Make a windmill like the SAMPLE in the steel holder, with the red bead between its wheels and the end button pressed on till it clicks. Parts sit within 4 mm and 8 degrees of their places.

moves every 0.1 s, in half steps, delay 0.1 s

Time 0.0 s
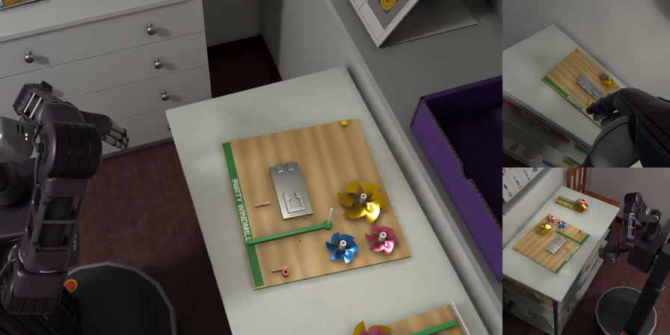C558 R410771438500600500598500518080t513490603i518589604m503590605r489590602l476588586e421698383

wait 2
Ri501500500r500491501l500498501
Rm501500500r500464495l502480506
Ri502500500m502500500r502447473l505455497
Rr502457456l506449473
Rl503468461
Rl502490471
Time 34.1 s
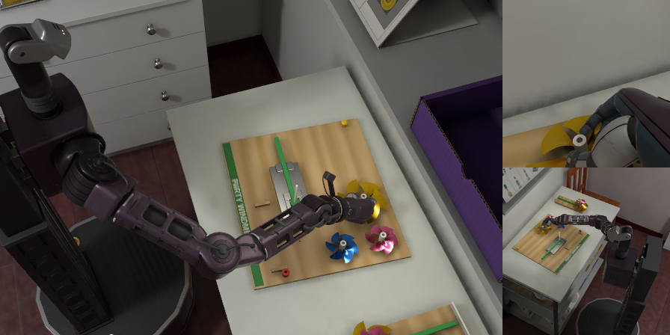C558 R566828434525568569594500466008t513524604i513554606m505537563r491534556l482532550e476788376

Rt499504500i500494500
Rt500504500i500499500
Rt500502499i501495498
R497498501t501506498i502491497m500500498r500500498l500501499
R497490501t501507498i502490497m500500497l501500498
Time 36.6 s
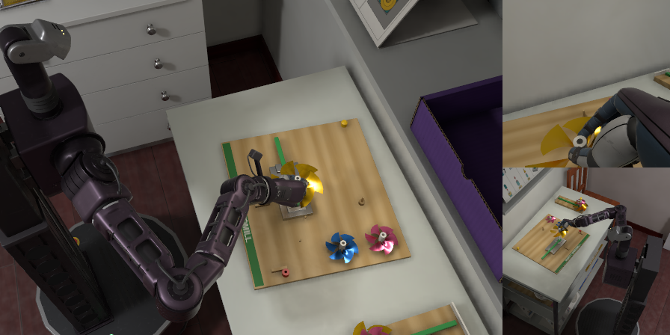C558 R522801431524568569594500466004t513527604i513550605m505537555r492535549l482534545e460770348

hold
hold
hold
R499500502
hold
hold
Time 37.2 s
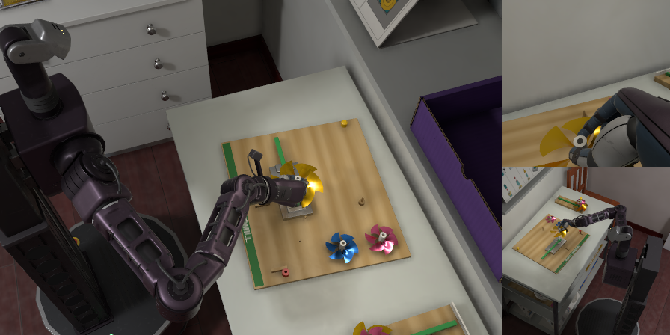C558 R522802431524568569594500466004t513527604i513551606m505537557r492534550l482534545e460770348

hold
R499502502497500497500
R499506502496500494500
R497506503
R497506503
R497506501
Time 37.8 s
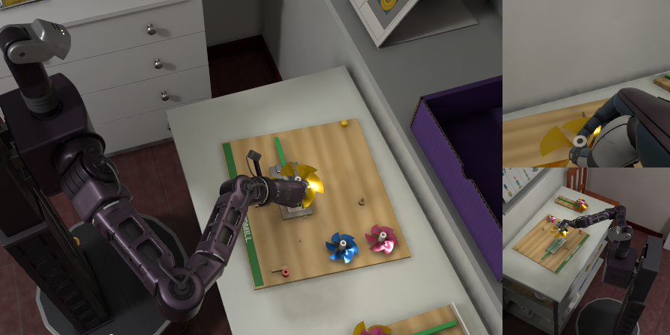C558 R522803431526569567594497466004t513527604i513551606m505537557r492534550l482534545e460771348

R499508502
R499512502
R499518502
R498524499
R498530499498502499500
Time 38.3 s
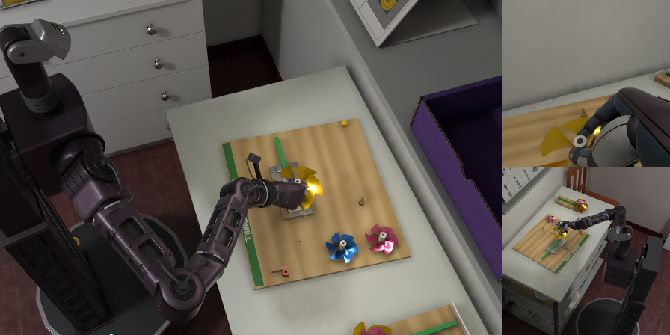C558 R522807431526569568594498466004t513527604i513551606m505537557r492534550l482534545e460772349

R499538502
R499544502500500500500e502510505
R499546502
R499542502t501505499i500494498
R497538501
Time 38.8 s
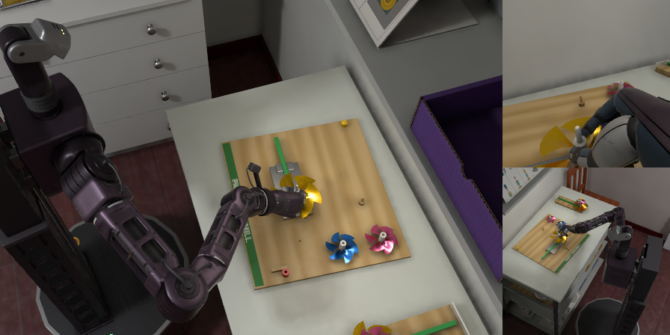C558 R522817431526569567594497466004t513527604i513551606m505537557r492534550l482534545e461775350

R497532501
R497524501
R499518502
hold
hold
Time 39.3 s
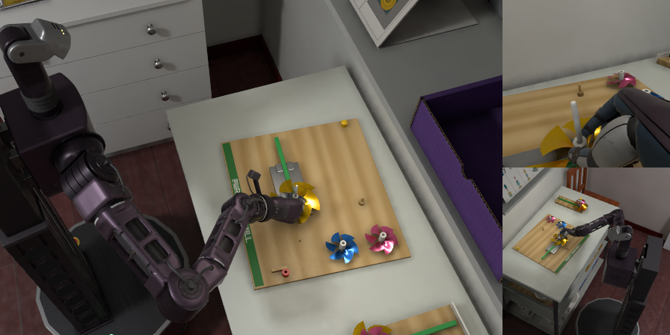C558 R522824431526569567594497466004t513527604i513550606m505537557r492534550l482534545e461778351

R497500501
hold
hold
Rt500503499i500497499
Rt501500500i500500501
Rt500498500i500502500
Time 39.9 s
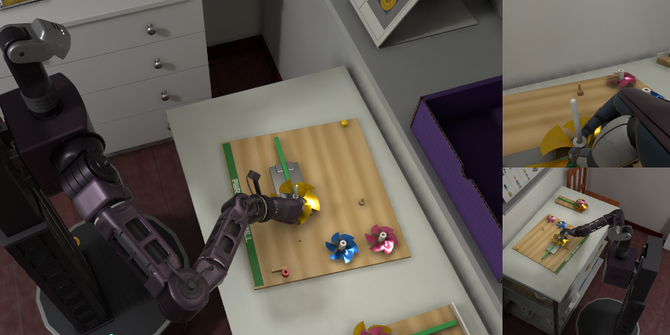C558 R522824431526569567594497466005t513526604i513551606m505537557r492534550l482534545e461779351

Rt500496500i500504499
Rt500491500i500510499m500500501r500500501l500500501
Rt499493500i499509499m500499503r500500502l500499502
Rt499497500i499505500m500499503l501499502
Ri500501500m500500504r500500502l501499502
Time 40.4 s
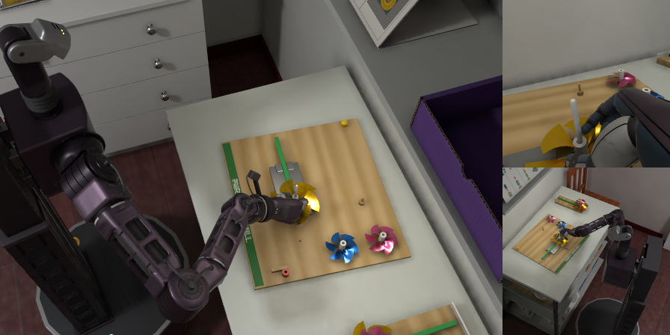C558 R522824431526569567594497466017t513518604i512560605m506536559r492534552l482533547e461779351

R499492497m500500502l500499502
R495482492i500499500m500500502r500500502
R493474478500498500500m500501501
R491472461500492500500r500500502l500501501
R490480439497484501500
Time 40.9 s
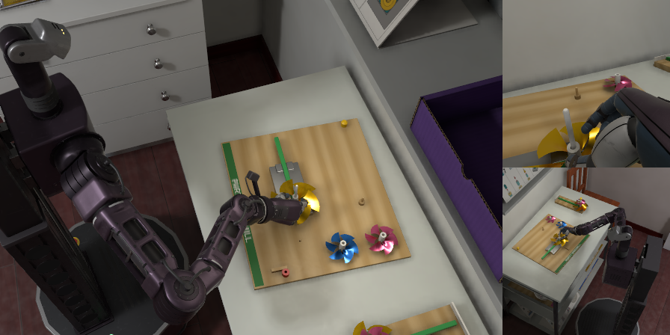C558 R521820428526569567594497467016t513519604i512560605m506536562r492534554l482532549e459775349

R490496416497476501500
R491508401497470501500
R492512393497464501500
R491512390497464503500
R489514390497464503500
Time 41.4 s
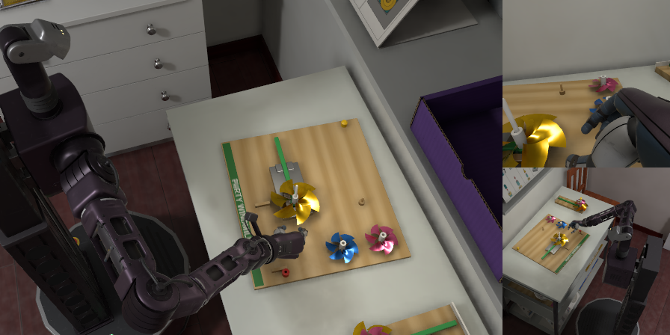C558 R518821401506571570600498494016t513519604i512560605m506537562r492534555l482533550e447756339

R489516400499466504500
R489520419499470504500
R492526446497478503500
R494532476497488501500
R497528497500494500500
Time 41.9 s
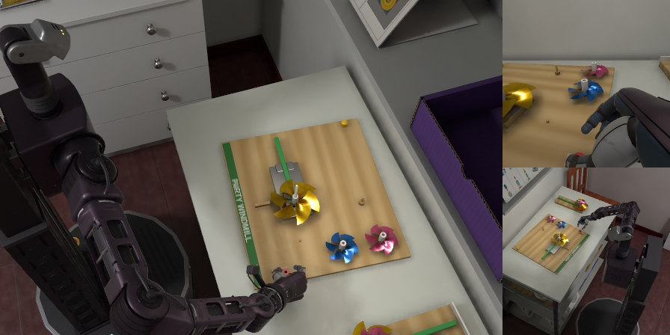C558 R516827383489572568599500517016t513519604i512560605m506537562r492534555l482533550e445758337

hold
R499504504
hold
hold
R498506506
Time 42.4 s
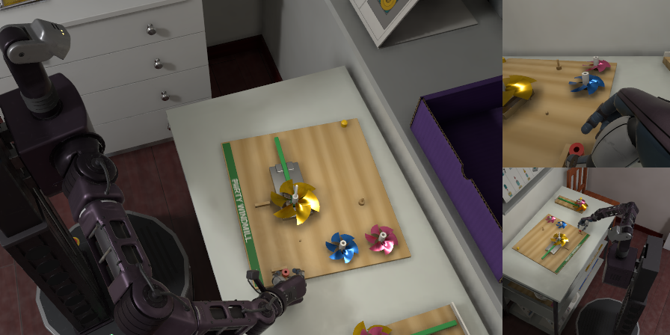C558 R515829383488572568598500518016t513519604i512560605m506537562r492534555l482533550e446759338

R498514510
R498518510
R499518508
R498516506
R499512502
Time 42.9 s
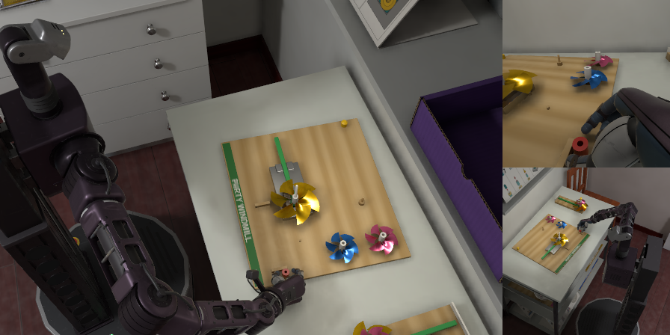C558 R515833384488572568598500518016t513519604i512560605m506537562r492534555l482533550e448761339

R500506500
hold
hold
Rt500505500i500495500
hold
Ri500495500
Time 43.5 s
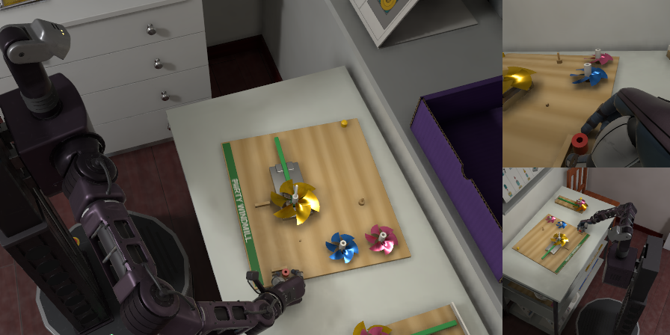C558 R515834384488572568598500518012t513522604i512556605m506537562r492534555l482533550e448762339

Rt500504500i501495500
Rt500504500i501495500
Ri501495500
Rt500502499i500497499
Rt500507498i500493498m500500498r500500498l501500499
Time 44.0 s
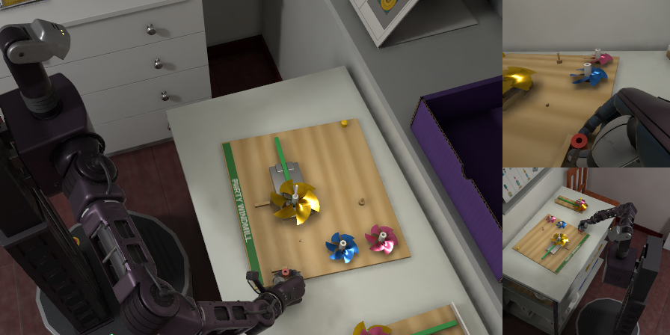C558 R515834384488572568598500517007t513525605i513552606m506537562r492534555l482533550e448762339

R499496502m500500497l501500498
R499484502t500506499i501495499r500500498
R499468504t500505499m500500497r500500498l500500498
R499450508r500500498l500500498
R500440517500504500500r500500498
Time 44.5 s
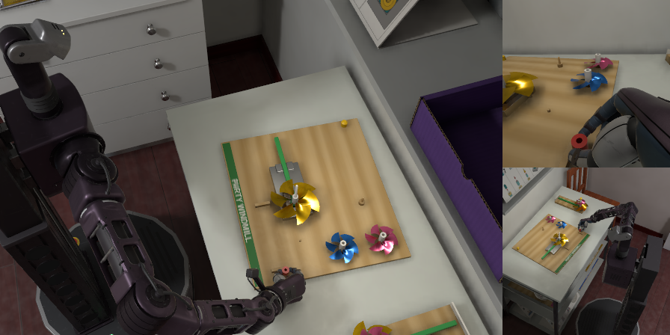C558 R515830385488572568598500517007t513525604i513552606m506537558r492534553l482533547e447760338

R503444533499516502500
R505452551499528502500
R505458561500534500500
R507462564501532498500
R507462568503534499500l500501500e530452523
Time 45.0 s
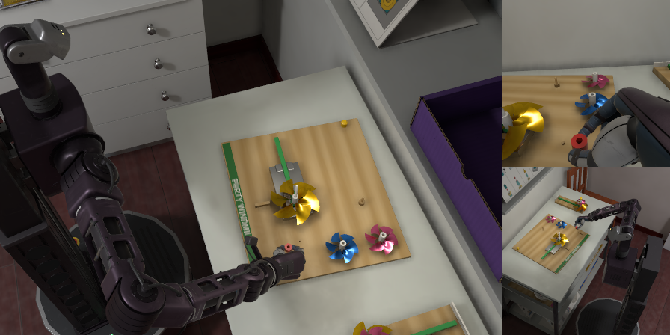C558 R517816397504572569600500495006t513525604i513552606m506537558r492534551l482533546e445749338

R509462575503536499500t501506498i501494498m500500499r500501499l500501499e534468525
R508462579500538500500i501495498e535496521
R507460586500538500500i501494498e537536515
R508464577500534500500t501507498m500500499r500500499e525602501
R508472556500528500500i500493498m500500498l500500499e511674504
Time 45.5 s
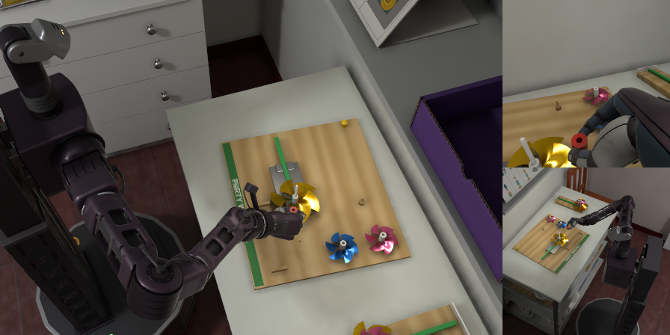C558 R520807417525572565593500464006t513526604i514552605m506537557r492535550l482534545e453754343

R505478544500524500500r500500498e506702524
R505484546500518500500
R506490560498512499500e538600565
R508500556t500506499i501494498e537552556
R505512540t500504499i501496499r499500501e522526533
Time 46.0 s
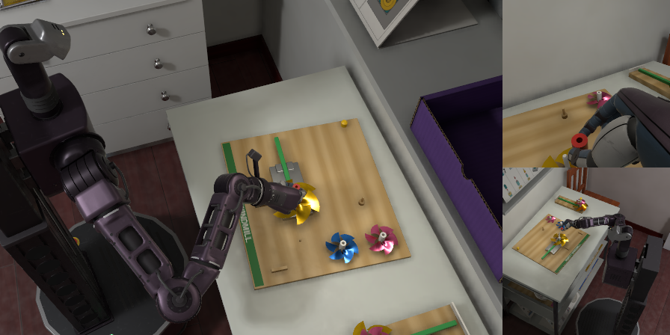C558 R521803428533572560587500451006t514526604i513552605m506537555r492535548l482534544e457786351

R502516518m500500501l500500501e507510511
R498508506m500500502r500500502e501502503
Re500498500
hold
R499500502
hold
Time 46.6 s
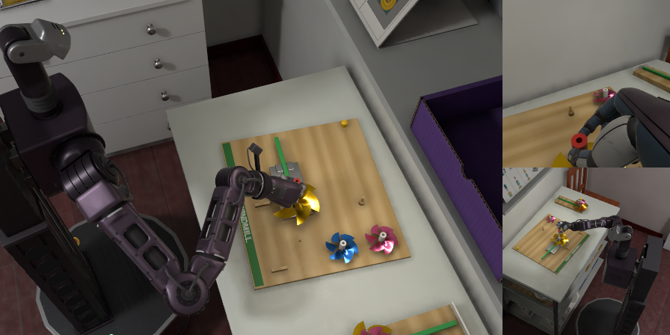C558 R522806431534572560587500451007t513525604i513552605m506537557r492535550l482534545e460790356

R500502500501500498500
R501502498499500497500
R501504498
R500506500
R497506501
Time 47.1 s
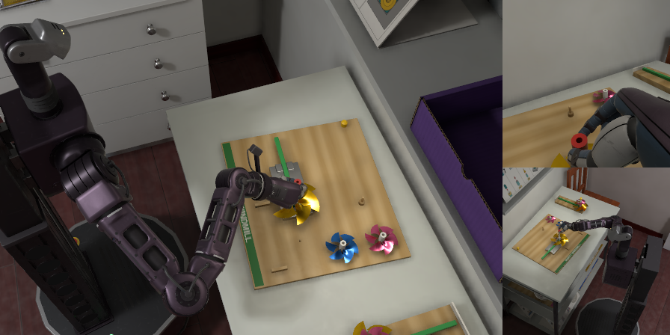C558 R522807431535572560587499451007t513525604i513552605m506537557r492535550l482534545e460790355

R497508501
R499510502
R499514502
R499520502
R497526501
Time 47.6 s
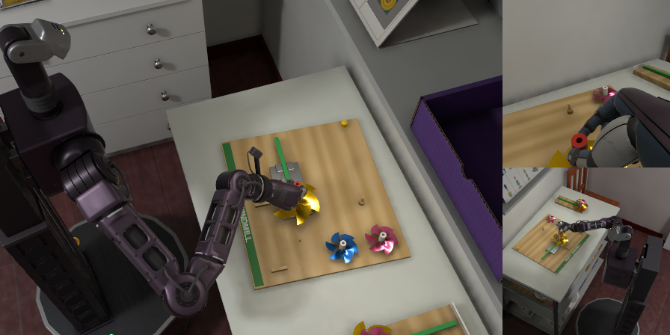C558 R522809431535572560587499451007t513525604i513552605m506537557r492535550l482534545e459791355

R497532501
R499534502
R499532502
R499528502
R497522501
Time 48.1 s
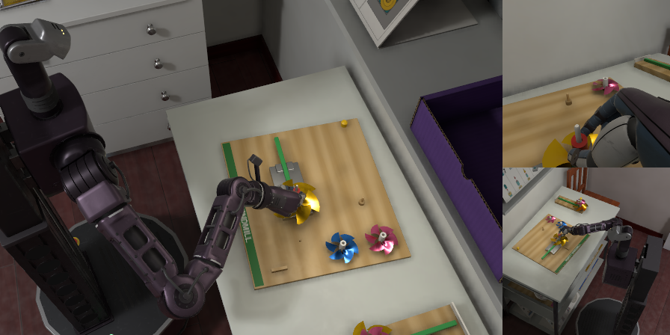C558 R522818431535572560587499451007t513525604i513552605m506537557r492535550l482534545e457795356

R497516501
R499508502
hold
hold
hold
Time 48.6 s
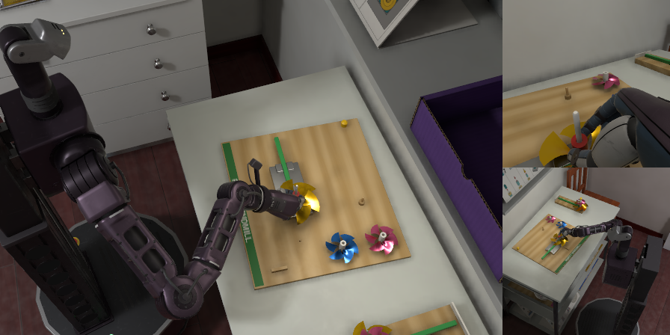C558 R522821431535572560587499451007t513525604i513552605m506537557r492535550l482534545e456796356

Rt500503499i500497499
Rt500501500i500499500
Rt500498500i500502500
Rt500496500i500504500
Rt500495500i500505500
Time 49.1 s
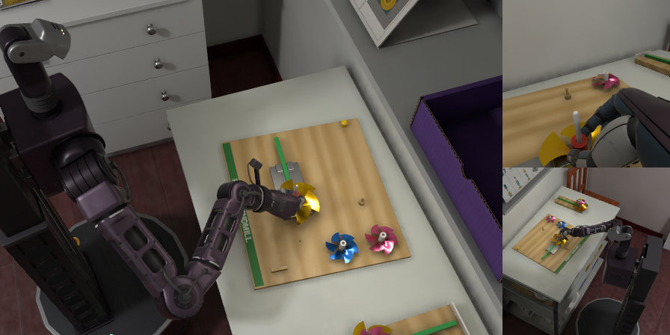C558 R522821431535572560587499451009t513524604i513553605m506537557r492535550l482534545e456796356

Rt500497500i500505500m500500501r500500501l500500501
Rm500499503r500499502
Rm500499504r500499504l500500501
R498494499i499501500m499500504r500499503l500500501
R496484499t499499500l500500501
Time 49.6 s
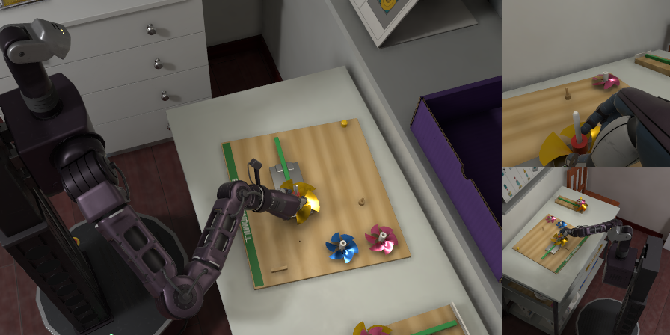C558 R522821431535572560587499451015t513520604i513559605m506536560r492534553l481534546e456796356

R495468496r500500501l500500501e506476489
R493452495m500500501r500500501l501499503e509468488
R495436492e510460484
R493420489e512452485
R509422480501502498500
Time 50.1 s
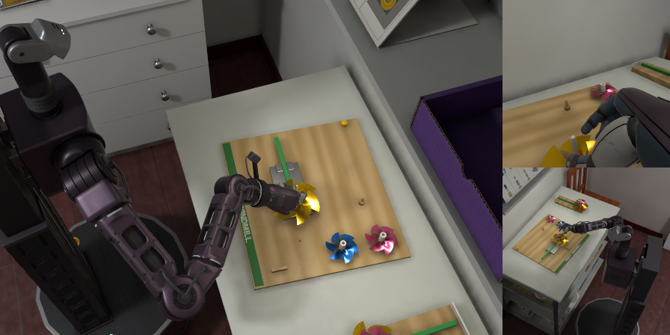C558 R521807429535572560587499451016t512519604i512559605m505536562r492534555l482533550e459788353

R539448469501506498500
R567480460503508499500
R583510458503508499500
R587530459503508499500
R586538461503510499500
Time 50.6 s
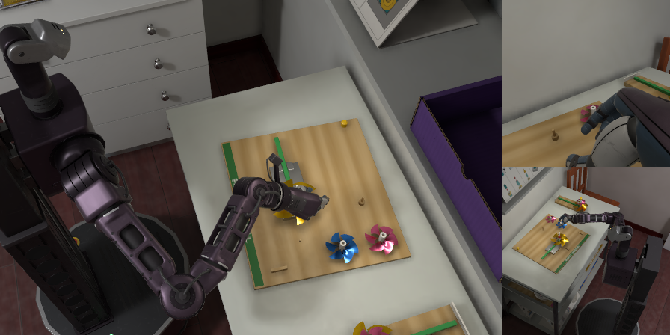C558 R535802420538571559584499446016t512519604i512559605m505536562r492534555l482533550e460784352

R589538460503510499500
R589538460503510497500
R586538461501510496500
R586538463501510498500
R578538466501510498500
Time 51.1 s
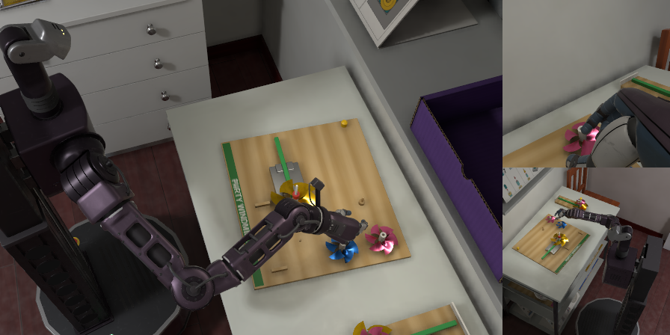C558 R561813408544569557579500439016t512519604i512559605m505536562r492534555l482533550e465792362

R568538476501508496500
R553540487501506498500
R536538500
R519530505
hold
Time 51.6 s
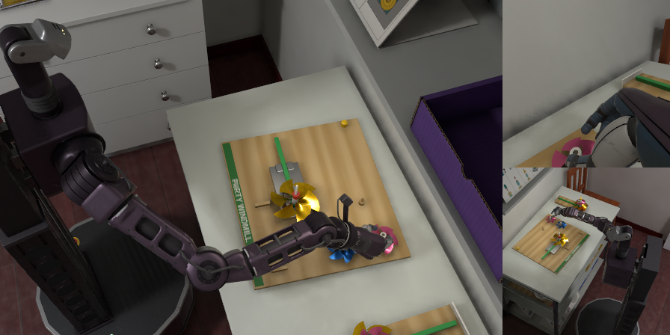C558 R574822405547568556577500436016t512519604i512559605m505536562r492534555l482533550e471795373

hold
hold
hold
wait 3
R500506506t500502500i500497500
R503514510t501506499i501493499m500500498r500500498l500500498
